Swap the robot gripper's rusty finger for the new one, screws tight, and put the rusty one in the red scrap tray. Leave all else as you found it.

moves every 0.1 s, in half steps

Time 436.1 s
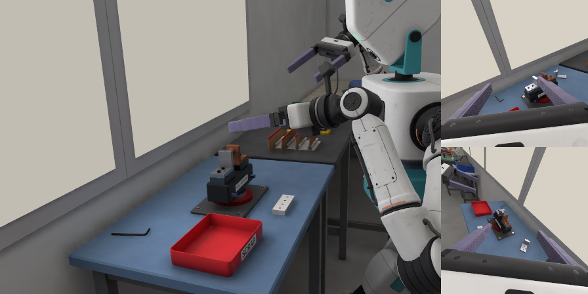C516 R562539582419547465454486587128e650563644 L514555481428525564568512572128e579596393

hold
R500496500 L500496500
R500484500e500484500 L500482500e500482500
R500468500e502466499 L500466500e502466499
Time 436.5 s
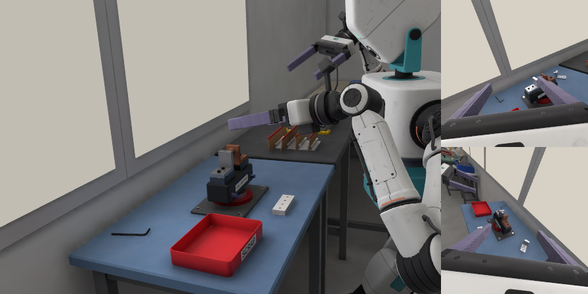C516 R562536582419547465454486587128e649562644 L514552481428525564568512572128e578595393

R500454500e498454501 L500454500e500454500
R500446500e489450504 L500448500e494448500
R500448500e490450503 L500450500e494450500
R500456500e498456501 L500456500e498456501
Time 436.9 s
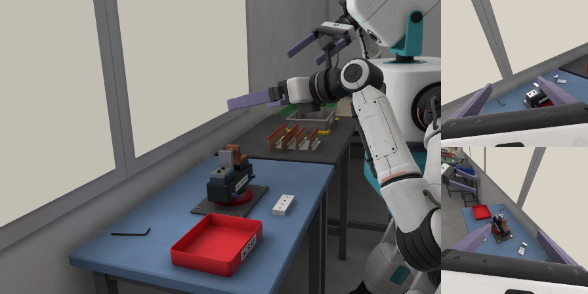C516 R562525582419547465454486587128e648551645 L514541481428525564568512572128e578584393

R500458500e500458500 L500456500e500458500
R500456500e502456499 L500456500e500458500
R500460500e506460498 L500462500e502460499
R500472500e513468496 L500472500e508470499
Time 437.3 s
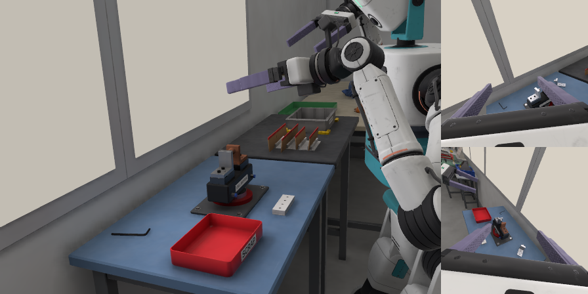C516 R562516582419547465454486587128e648542645 L514532481428525564568512572128e578575393

R500486500e515482495 L500486500e511484501
Re508496498
hold
hold
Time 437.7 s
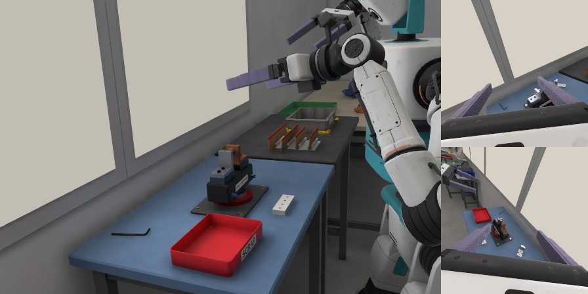C516 R562515582419547465454486587128e650540644 L514531481428525564568512572128e579573393

R500500500
hold
B499500503
B498500508
B497500514
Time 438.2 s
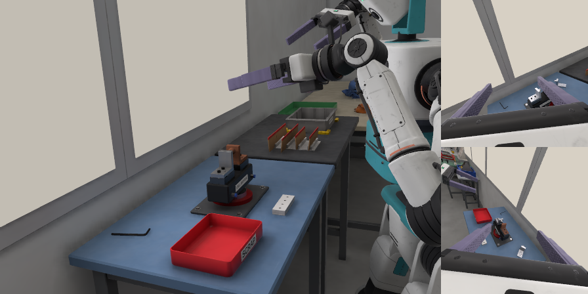C516 R562515581420547463452486587128e649540644 L515531479427525563567512573128e581573392

B496500520
B494500527
L501500497 B492500533
R499498498 B491500539
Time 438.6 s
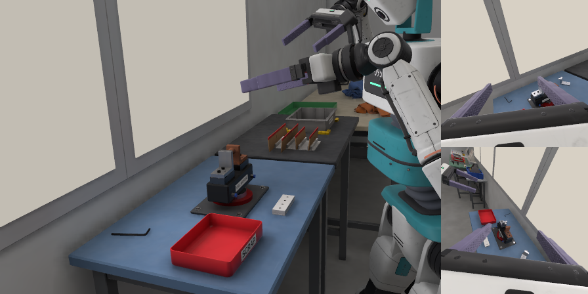C516 R559515575423547456445486582128e641540645 L521531469421525557560512579128e593573389

B490499544
B489499549
B488499554
B487500559
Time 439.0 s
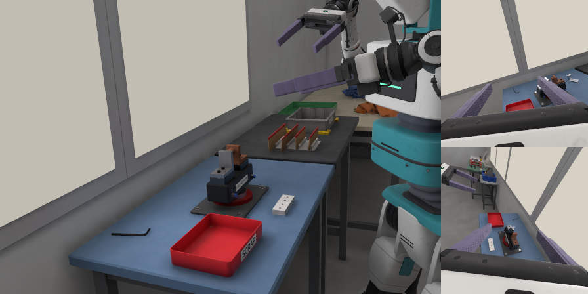C516 R554515563431547445433486573128e625539645 L534531452414525544547512587128e616573384

B486499563
B485499567
B485499571
B484499574
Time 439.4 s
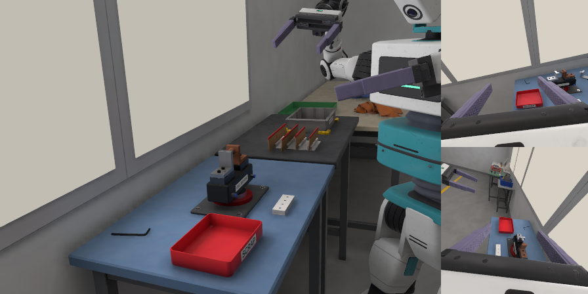C516 R552515545444547432419486557128e605539641 L554531433406525525528512595128e648573384

L501500497 B483499577
B482499579
R502500499 B482499581
B481498583
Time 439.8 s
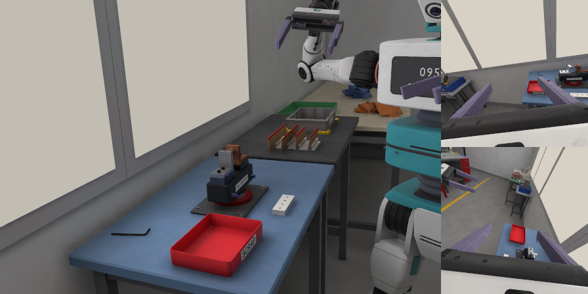C516 R554515525462547420408486536128e582539631 L584531417403525501504512599128e686573392

B481498584
B481498585
B481499585
B481499584
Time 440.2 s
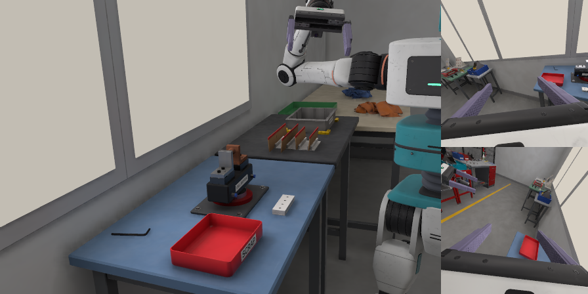C516 R561515505484547413402486511128e560539615 L617531408406525476479512597128e723573411

B482499583
B482498583
R498500501 B482498581
B482499579
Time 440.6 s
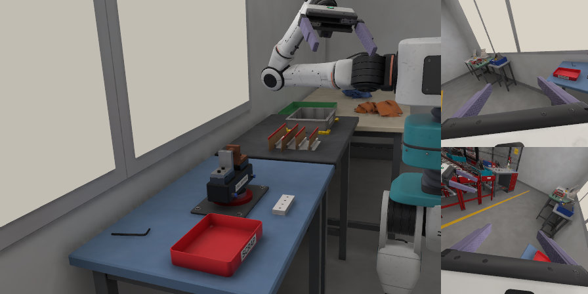C516 R572515488506547412402486486128e544539594 L651531409415525454455512589128e753573437

B483499576
B484499573
B485499569
B485499566
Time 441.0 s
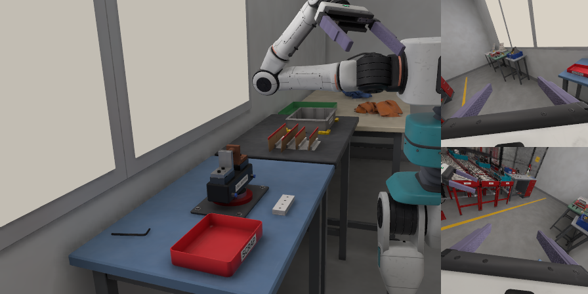C516 R585515476525547415407486465128e535539573 L680531416427525436437512577128e773573466

B486499562
L498500501 B487499558
R498500501 L497500499 B489500552
B490500547
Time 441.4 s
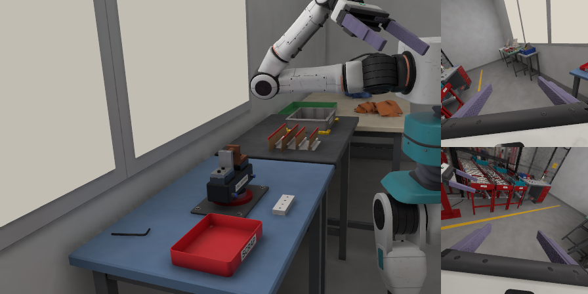C516 R597515469539547421415486450128e531539555 L700531425439525425425512565128e785573492

B491500542
B491499537
B493500531
R498500501 B495500525
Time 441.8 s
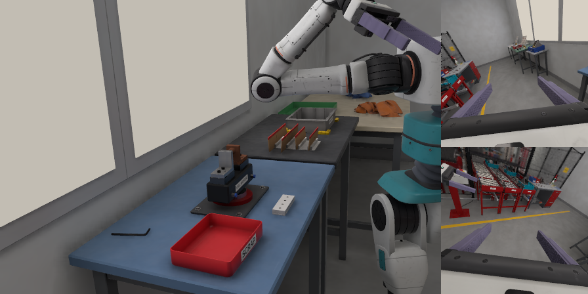C516 R605515466547547425421486441128e530539544 L712531433447525419418512557128e789573510

L499502498 B496500519
B497500512
L496498499 B498500506
R498500501 B501500500
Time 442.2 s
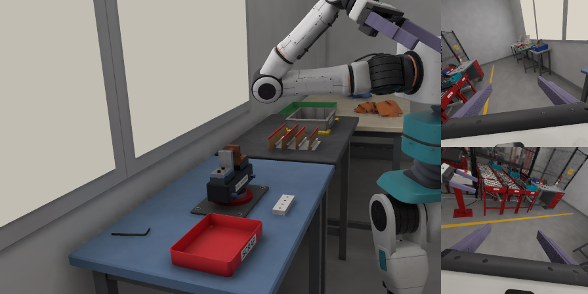C516 R607515465550547427422486438128e531540540 L716531436450525417417512554128e790573516

B505500493
B510500485
B514500477
B518499471
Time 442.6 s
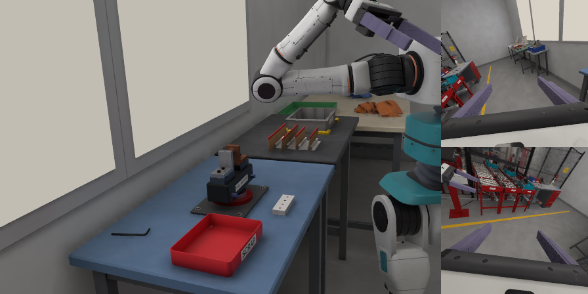C516 R604515463546547424419486443128e531540542 L710531428446525420420512558128e789572507

B523499464
B528499457
R499502498 L499502498 B531499451
B535498445
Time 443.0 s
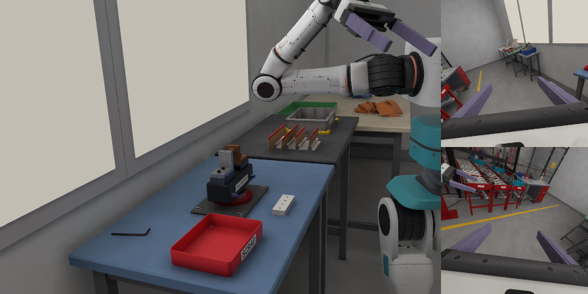C516 R594515460535547419412486454128e532540547 L694531411435525428428512569128e784572480

R499500503 L498500501 B538498440
B541498435
B544497431
B547496426
